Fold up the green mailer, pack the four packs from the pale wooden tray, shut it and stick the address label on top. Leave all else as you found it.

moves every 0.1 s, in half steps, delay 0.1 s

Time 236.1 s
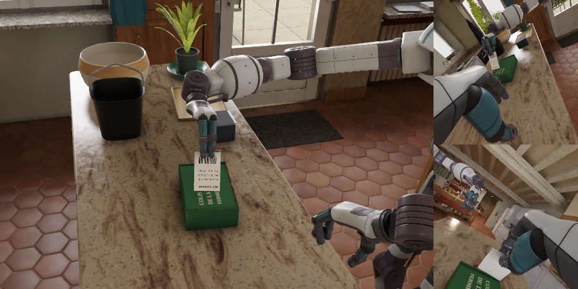C533 R500684517509578438511437423000t522547653i530564654m506563653e581659631 L576685428489599513563517424060t521482653i530402655m506402654e704633375

R496538534529500505500
R495538539533502507500
R496542531538500506500
R495542522541500506500
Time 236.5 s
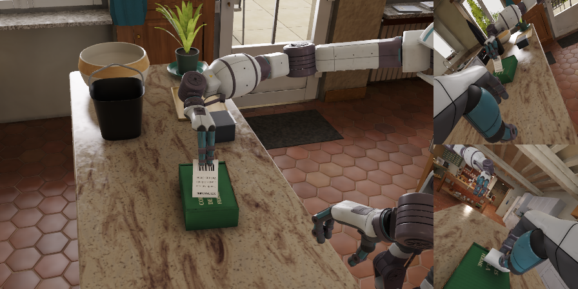C533 R498693523507589454513454412000t522547653i530564654m506563653e580654631 L576685429489599513563517424060t521482653i530402655m506402654e704633375

R497538515541500506500
R502536509541500506500e488454484
R505532503538500506500
R506524501533500507500
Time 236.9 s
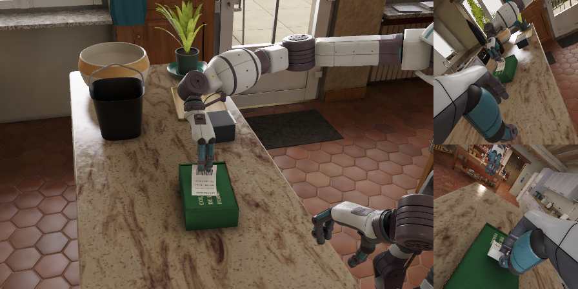C533 R498702528504598481515481403000t522547653i530564654m506563653e578646628 L576685428489599513563517424060t521482653i530402655m506402654e704633375

R506524501532500505500t500505499i500497499m500498499
R505522496532500505500t500501500i500499500m500499500
R504528492532500505500t500499500i500501500m500501500
R502534493529498505500
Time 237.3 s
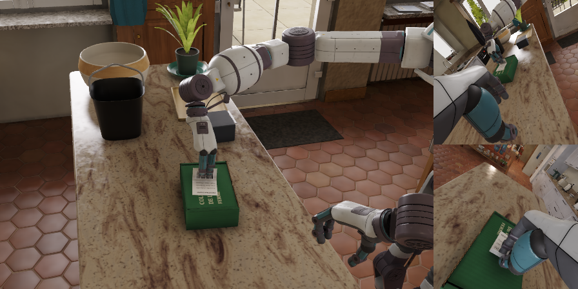C533 R498706529499600504515504401000t521546653i530565654m506563653e575639623 L576685428489599513563517424060t521482653i530402655m506402654e704633375

R501540494524498501500t501499500i500501500m500502500
R499538496513500500500i500501500m500502500
R499534496504500499500t502502499i500504500m500504500
Rt502506498i500510500m500509501
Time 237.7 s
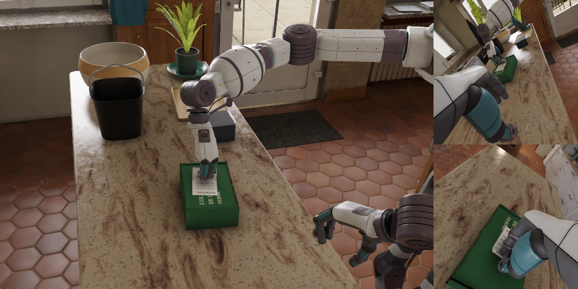C533 R499709529497598520515521403011t520535655i530566655m506565653e574636616 L576685429489599513563517424060t521482653i530402655m506402654e704633375

Ri500511499m500513503
Rt501511497i500511500m500510502
Ri500511502m500505502
R499512496
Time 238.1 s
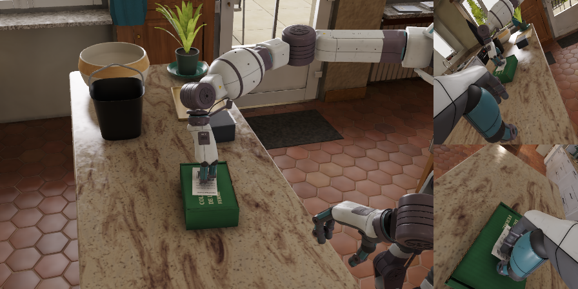C533 R498711529497598521515521403017t522534654i530571652m506573652e574636617 L576685429489599513563517424060t521482653i530402655m506402654e704633375

R500506500504500499500t500504500i500508503m500505503
R498500504507500499500t500498500i500509502m500508502
R499498508506500501500t500491501i500512502m500511502
R499498511504500502500t500494501i500507502m500507502
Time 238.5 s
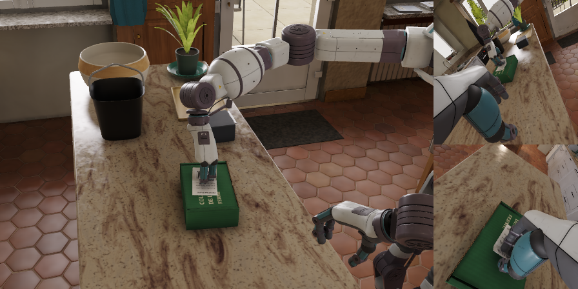C533 R498710530497597524515524404015t522540652i530575653m506576653e573635616 L576685428489599513563517424060t521482653i530402655m506402654e704633375

R498496517503500500500t499490501i500511502m500510502
R498496517503500500500i501509503
R498498514504500499500t499488501i501513502m499511502
R497500510t500490501i500510501m500509501
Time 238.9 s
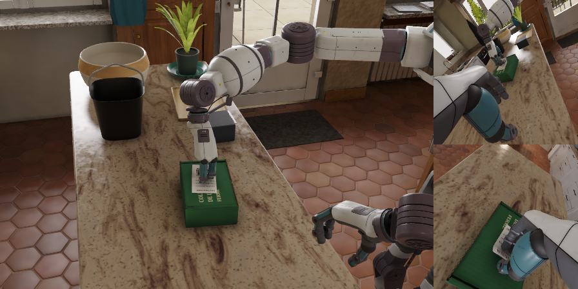C533 R498709533496597525514526404029t521534653i530582654m506583654e574634618 L576684428489599513563517424060t521482653i530402655m506402654e704633375

R498502504t500492500i500512500m500508500
R500498500t500492499i500514499m500508499
R500484500492500499500t500493500i500515499m500509500
R499474493483500498500t500501500i500504499m500499500
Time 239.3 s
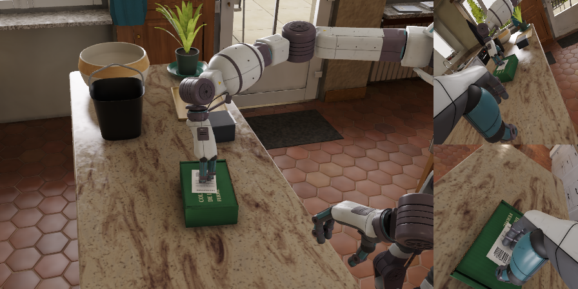C533 R498708534496596527515527405051t521523653i530595655m506594655e574633618 L576685428489599513563517424060t521482653i530402655m506402654e704633375

R495478471473500495500t501500500i500497500m500499500
R494494451469500494500i500494501
R492514448471500495500t500498500
R491526459478500497500i500498500
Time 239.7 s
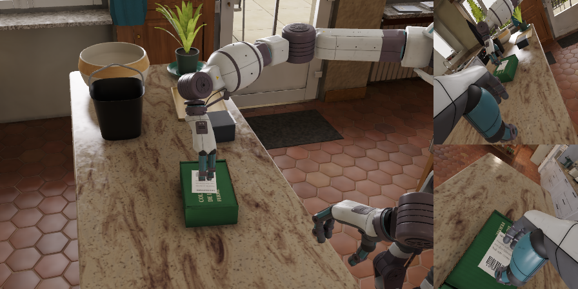C533 R497704528499599511515511402056t522521653i530599655m506596655e574636619 L576684429489599513563517424060t521482653i530402655m506402654e704633375

R494534477488500497500
R499534493
R501524502498500501500
R502510503t500498500i500501500m500502500
